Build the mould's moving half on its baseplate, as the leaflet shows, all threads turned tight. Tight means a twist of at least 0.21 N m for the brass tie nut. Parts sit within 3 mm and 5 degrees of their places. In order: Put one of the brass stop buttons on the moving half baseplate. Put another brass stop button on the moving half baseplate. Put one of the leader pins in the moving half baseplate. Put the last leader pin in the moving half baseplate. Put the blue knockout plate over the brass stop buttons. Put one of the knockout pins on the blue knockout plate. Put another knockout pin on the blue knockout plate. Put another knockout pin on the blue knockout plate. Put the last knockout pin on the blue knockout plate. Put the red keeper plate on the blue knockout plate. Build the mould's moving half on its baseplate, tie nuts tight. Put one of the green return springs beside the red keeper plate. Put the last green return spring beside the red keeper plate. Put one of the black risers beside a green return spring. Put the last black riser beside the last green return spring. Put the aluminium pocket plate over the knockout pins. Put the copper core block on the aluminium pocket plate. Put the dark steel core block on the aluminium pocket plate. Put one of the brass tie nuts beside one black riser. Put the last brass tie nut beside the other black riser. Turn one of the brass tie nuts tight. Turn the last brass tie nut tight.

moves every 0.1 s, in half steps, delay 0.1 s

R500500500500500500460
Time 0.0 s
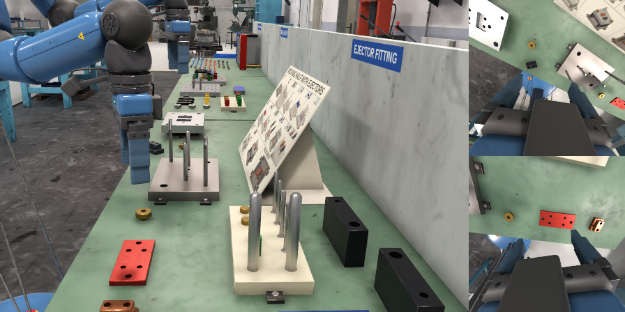C518 R455561419500600500537500407094e384518453 L457535553500600500537500407094e381501559

R501500510500498500460 L493504507
R503502527500494500460 L479512519
R504506553500486500460 L460526536
R505510580500478500461 L441538554
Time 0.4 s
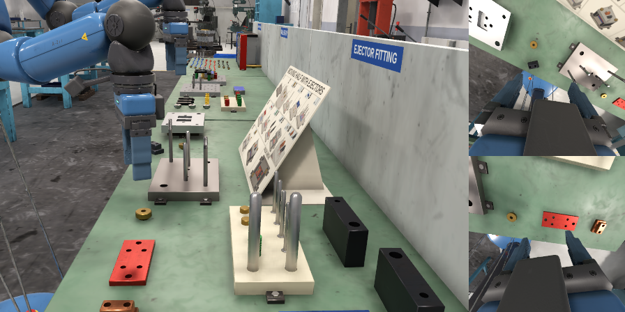C518 R455561423500600500540500408065e384518454 L454537556500600500537500407094e379503560

R506512599500474500500 L426542567
R509512611500472500500 L417542575
R509514614501470499500 L413538579
R509516611501470499500 L413532579
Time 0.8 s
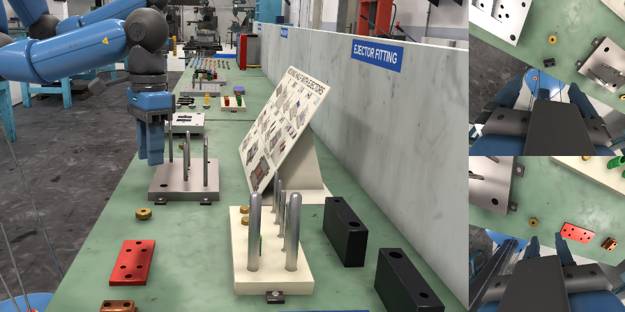C518 R457564445500600499558500418034e381519459 L437547571500600500537500407094e363512565

R509514600501474499500 L413528579
R507512585501478501500 L413524579
R507508564501482501500 L420520573
R504504543501488499500 L432520562
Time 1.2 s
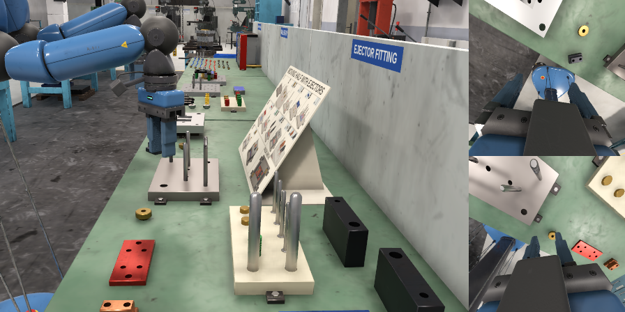C518 R459567465500600499572500431034e380519463 L418552589501600500537499407094e346518569

R502502523 L448516547
L466510531
L482506516
hold
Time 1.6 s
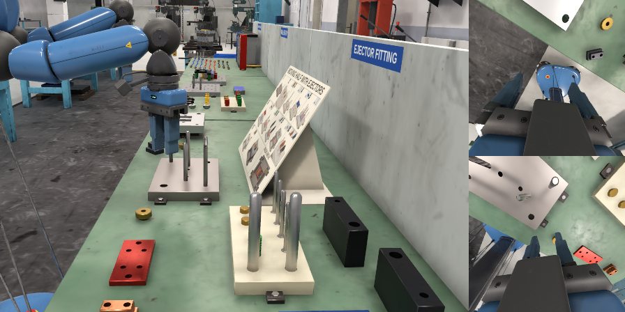C518 R459568470500600500575500433034e380519464 L408556598500600500537500407094e337519569

hold
R500500500
hold
B500498501
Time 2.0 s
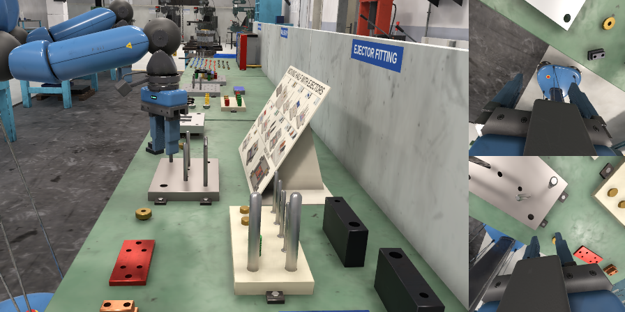C518 R459568470500600500575500433034e380519464 L408556598500600500537500407094e337519568

B500491505
B500482509
B501472513
B501464517
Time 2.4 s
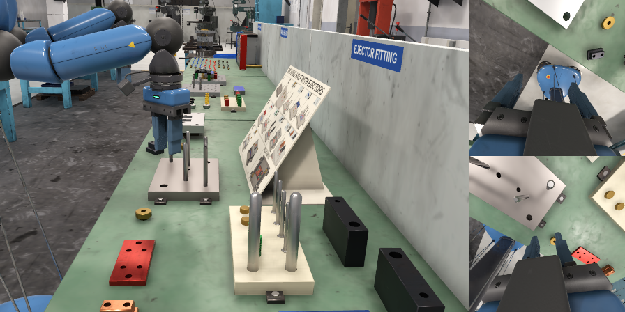C518 R462567468501600499576499435034e382519462 L407556596500600500539499408094e337519565

B501457521
B501453524
B502449526
B502446528
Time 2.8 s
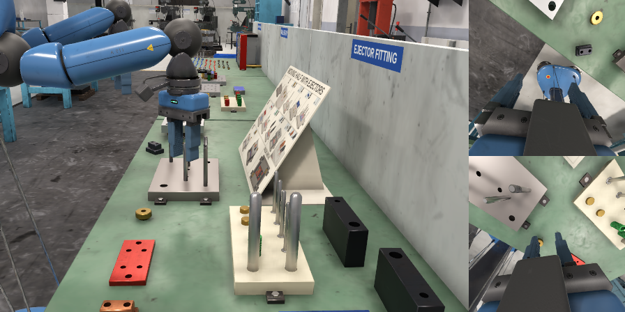C518 R472568459500600500580500440034e392519449 L410556582500600500545500411094e341519549

B502443529
B502443529
B502445527
B501448526
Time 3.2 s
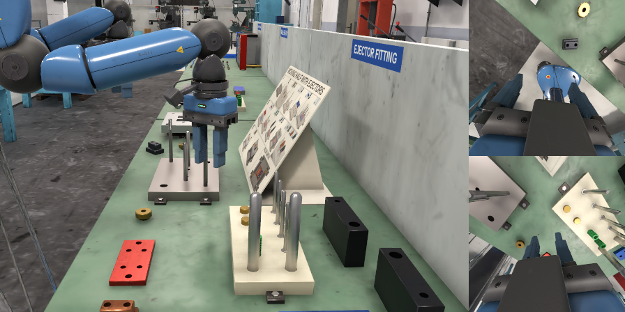C518 R486568449500600500585500447034e407519432 L413556567500600500552500415094e347519528

B501452524
B501458522
B501465518
B501473514
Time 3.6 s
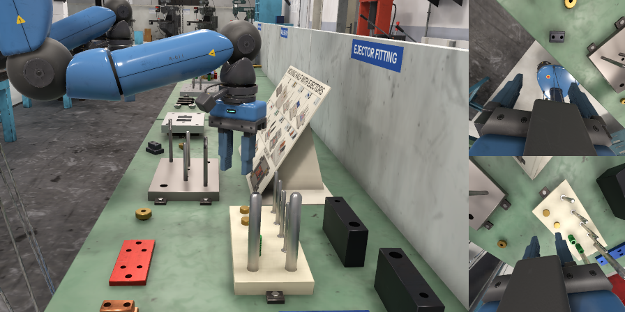C518 R498568442500600500588500453034e421519419 L417555554500600500558500419094e354519510

B501481510
B500489505
hold
hold
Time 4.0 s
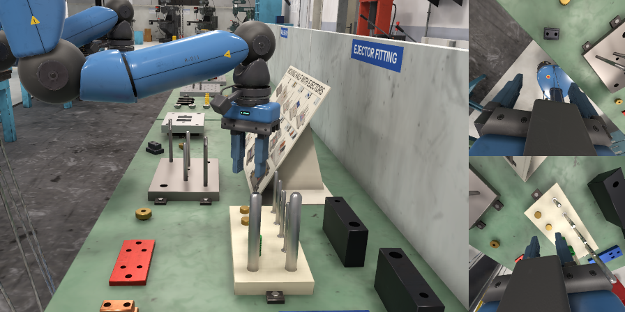C518 R503568439500600500590500456034e428519413 L419556549500600500560500420094e358519502

hold
hold
hold
hold
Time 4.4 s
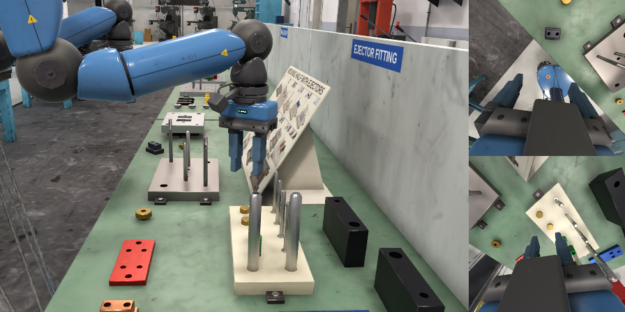C518 R502568440500600500590500456034e427519413 L418556550500600500560500420094e358519502

hold
hold
hold
hold
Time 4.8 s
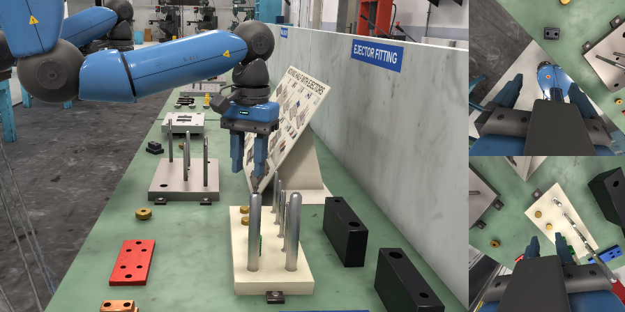C518 R503568439500600500590500456034e427519413 L419556550500600500560500420094e358519502

R500512494
R502524490
R502524490
R502520490
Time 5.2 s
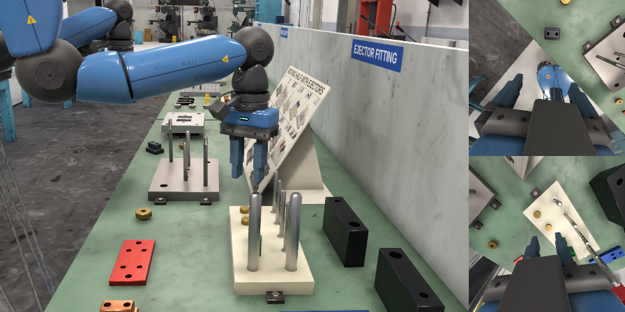C518 R503571438500600500590500456034e427519413 L418556550500600500560500420094e358519502

R502516493
R500510494500502500500
hold
R500502500
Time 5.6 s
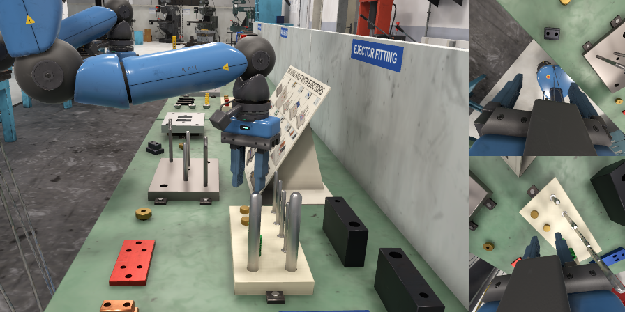C518 R503574437500600500589500455034e427519413 L418556550500600500560500420094e358519502

hold
hold
R500518500
R500542500
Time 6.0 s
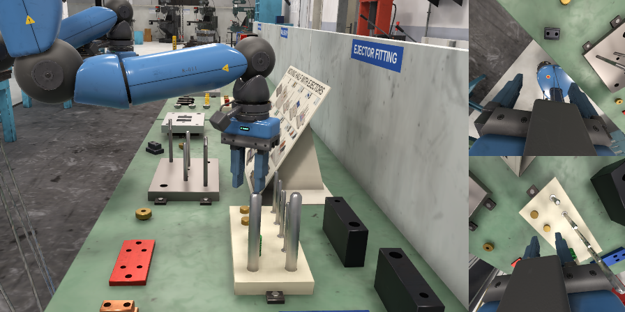C518 R503575437500600500589500455034e427519413 L418556550500600500560500420094e358519502

R499562501
R499570501500498500500
R499556501
R500536500
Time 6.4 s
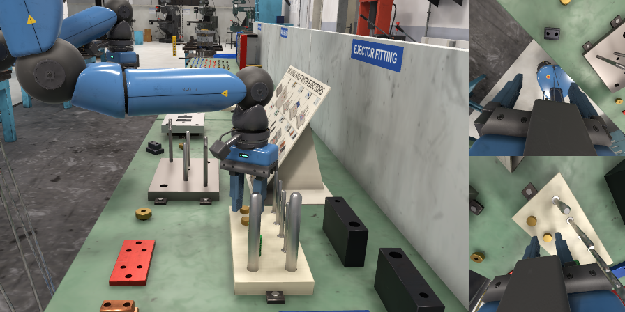C518 R503588437500600500590500456034e427519413 L418556550500600500560500420094e358519502

R501516501
hold
R500498500
hold
hold
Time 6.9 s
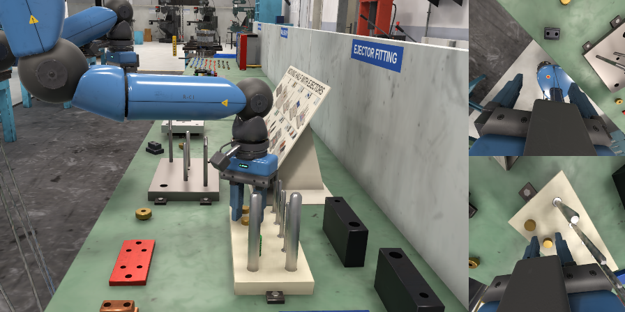C518 R503592437500600500590500456034e428519413 L418556550500600500560500420094e358519502

hold
R500500500500500500466
hold
hold
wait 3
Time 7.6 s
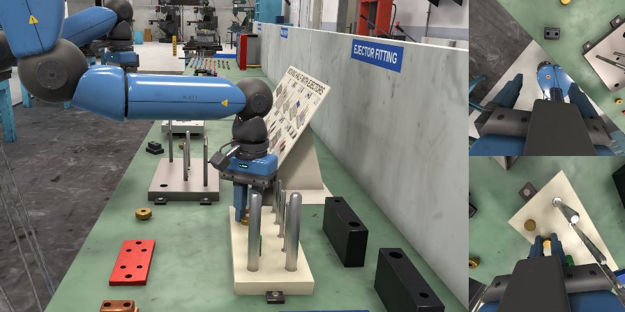C518 R503592437500600500590500456018e428519413 L418556550500600500560500420094e358519502

R500490500
R500474500
R495452507500498500500
R488430516500496500500
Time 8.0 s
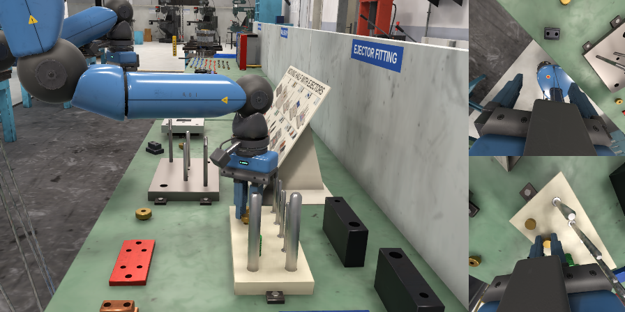C518 R503589438500600500590500456018e428519413 L418556550500600500560500420094e358519502

R475420538500492500500
R458424567500484500500
R446430589500478500500
R441436599500476503500
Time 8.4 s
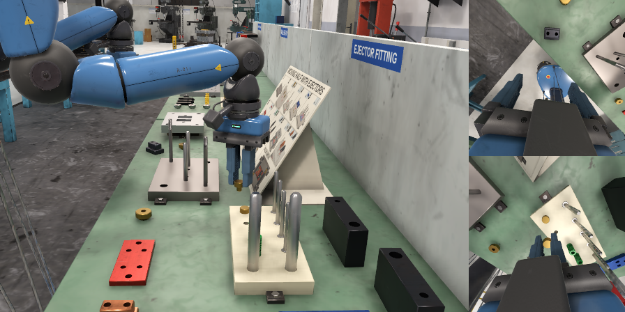C518 R498573446501600500592499462018e424520413 L418556550500600500560500420094e358519502

R441440602500476503500
R443442601501476501500
R440448603501476501500
R437460606501476501500
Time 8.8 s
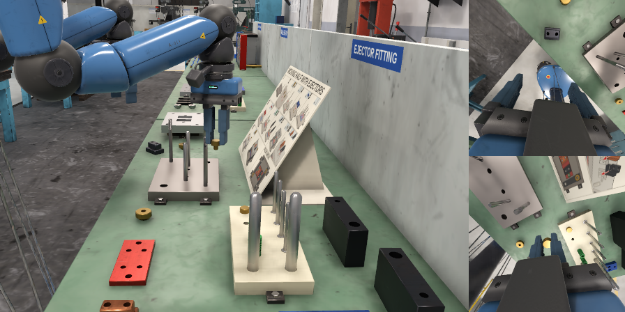C518 R485560468501600500598499479018e425519418 L418556550500600500560500420094e358519502

R437488606501474501500
R440524603501476501500
R452562584500480500500
R467596556500486500500
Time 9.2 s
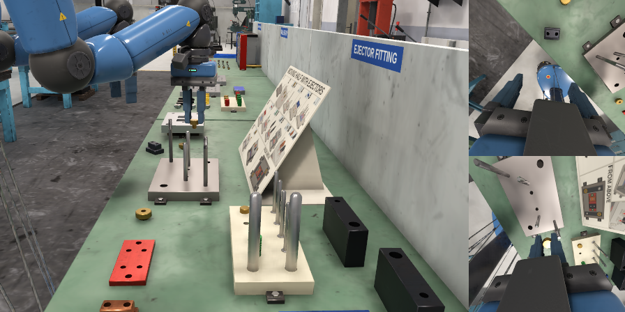C518 R472557490500600500600500497018e426517427 L418556550500600500560500420094e358519502

R482610530
R492604512503498500500
R499584501
R499558499
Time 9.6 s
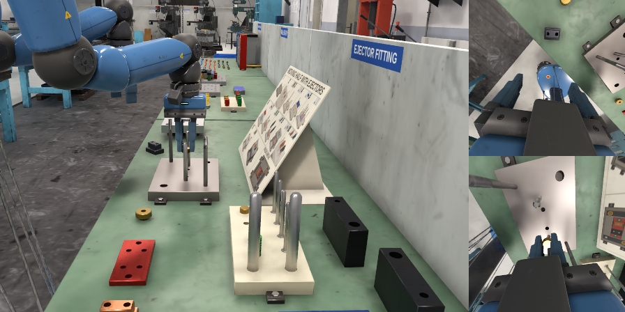C518 R467578498500600500600500503018e426517430 L418556550500600500560500420094e358519502

R500532500
hold
R500502500
hold
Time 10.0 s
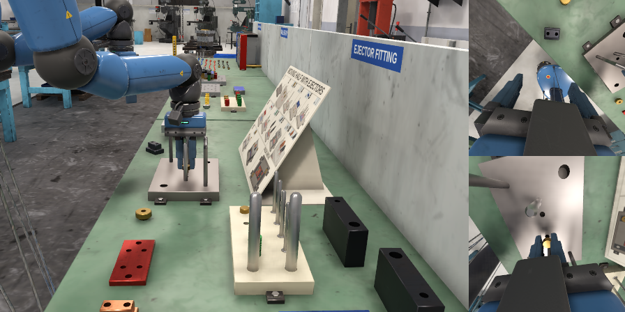C518 R467587498500600500600500504018e426517430 L418556550500600500560500420094e358519502

hold
R499506499
R499512501
R499516501
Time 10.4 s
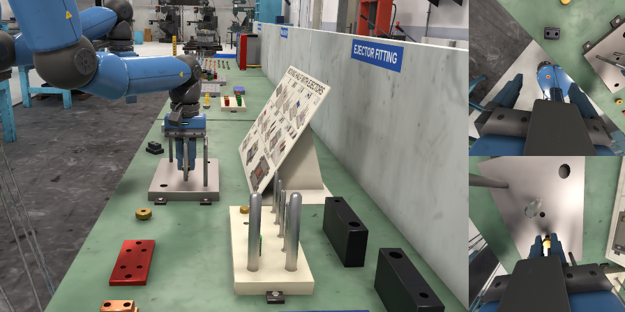C518 R467588498500600500600500504018e426517430 L418556550500600500560500420094e358519502

R500516500
R500514500
R500512500
R500506500
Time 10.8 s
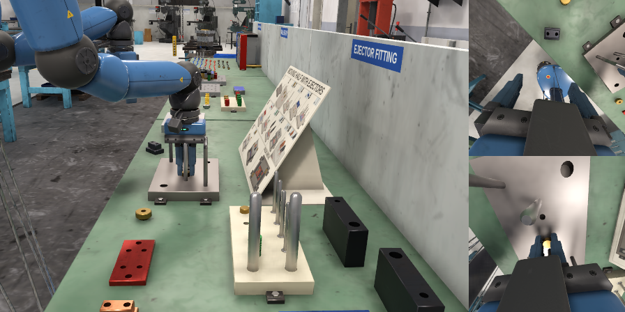C518 R467591498500600500600500504018e426516431 L418556550500600500560500420094e358519502

hold
hold
R500502500500500500512
hold
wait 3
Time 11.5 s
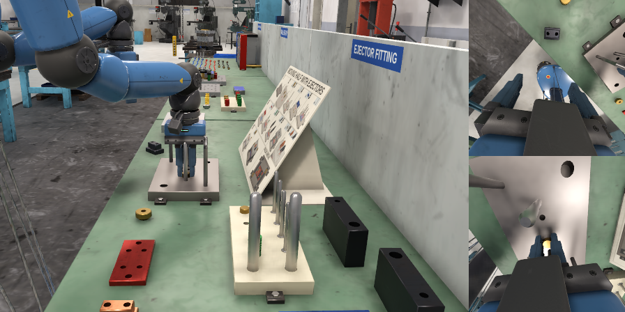C518 R467592498500600500600500504018e427516431 L418556550500600500560500420094e358519502

hold
R500488500
R501472499
R513454502500508500500
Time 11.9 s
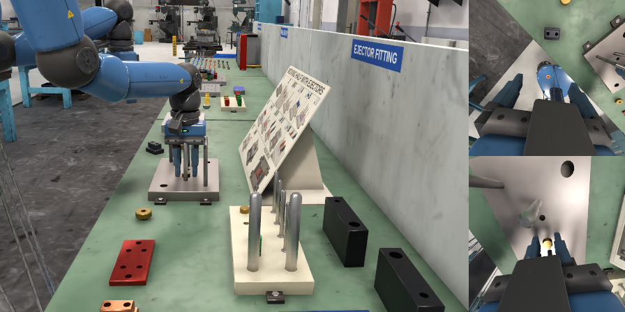C518 R467591498500600500600500504030e427516431 L418556550500600500560500420094e358519502

R531442504500522500500
R557448500500540500500
R580468487499560501500
R588484460499572501500
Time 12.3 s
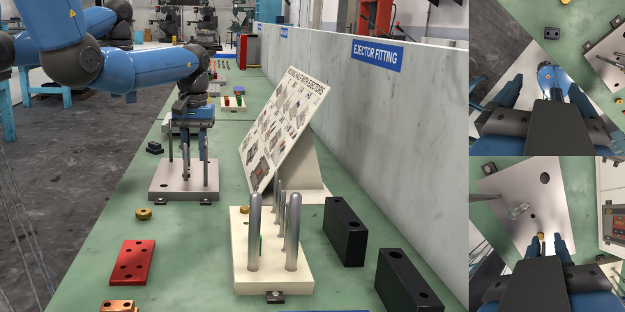C518 R474580499501600501599499487030e429516432 L418556550500600500560500420094e358519502

R586488431500574500500
R573492407500566500500
R558498391500558500500
R544508385500552500500
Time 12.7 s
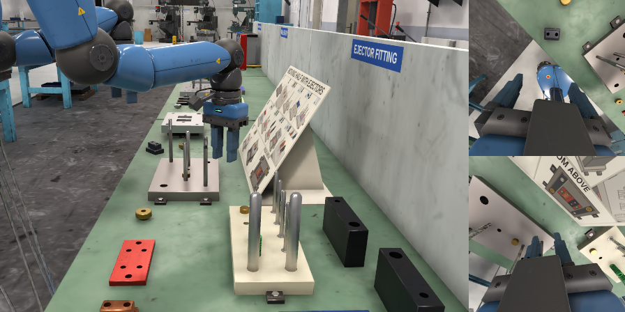C518 R492578485500600500579500438030e435515430 L419556550500600500560500420094e358519502

R535514384499546499500
R528520394499538499500
R520526409499528499500
R513524431499520499500
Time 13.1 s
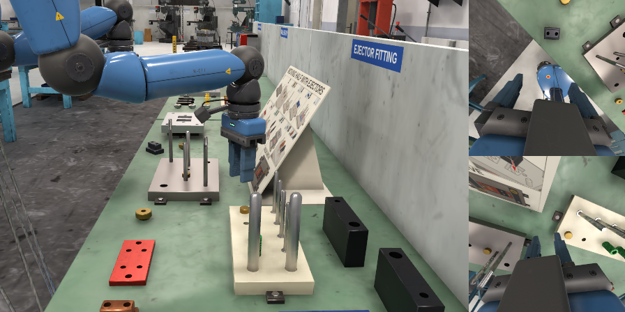C518 R501580460500600501552501415030e432518420 L418556550500600500560500420094e358519502

R508516455499514501500
R504510475499508501500
hold
hold
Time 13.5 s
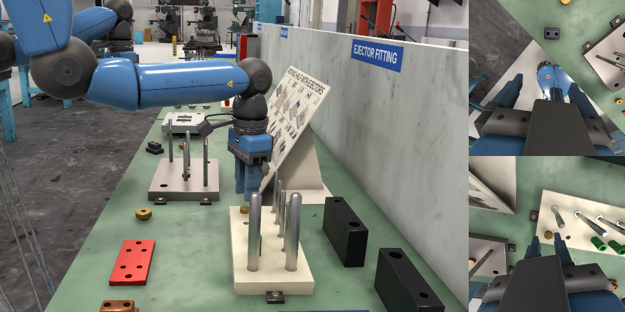C518 R503584449499600500541501409030e431518416 L418556550500600500560500420094e358519502

hold
hold
R501516501501500499504
R501532501
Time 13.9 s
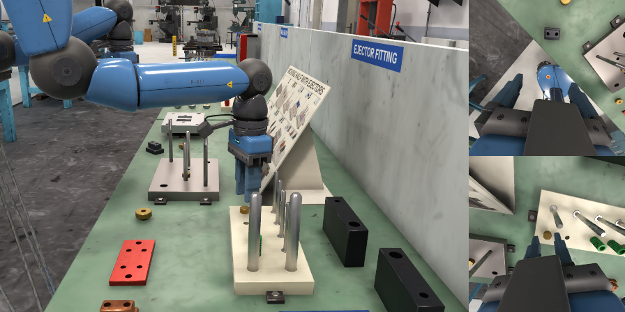C518 R503584449499600500541500409030e431518416 L418556550500600500560500420094e358519502

R500534500499500499500
R500526500
R500514500
hold
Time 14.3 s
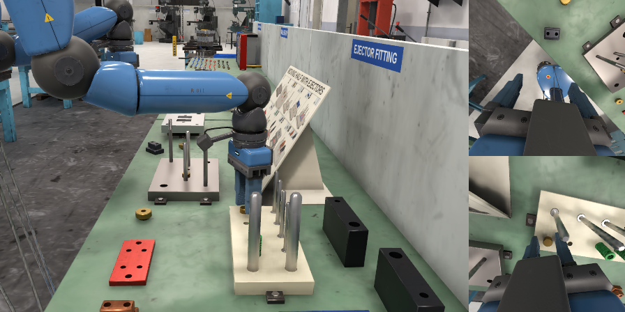C518 R503591449500600500541500409034e431518417 L418556550500600500560500420094e358519502

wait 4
R500500500500500500466
hold
hold
hold
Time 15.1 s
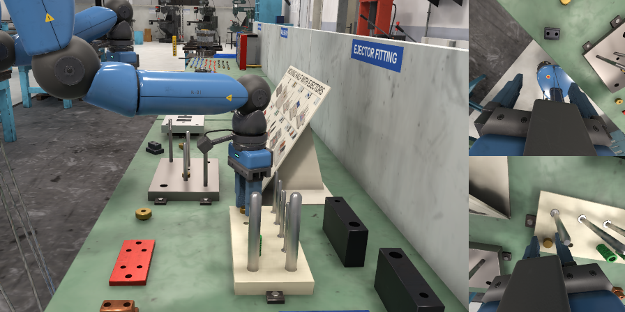C518 R503592449501600500541500409034e431518417 L418556550500600500560500420094e358519502

hold
hold
R500490500
R499474501
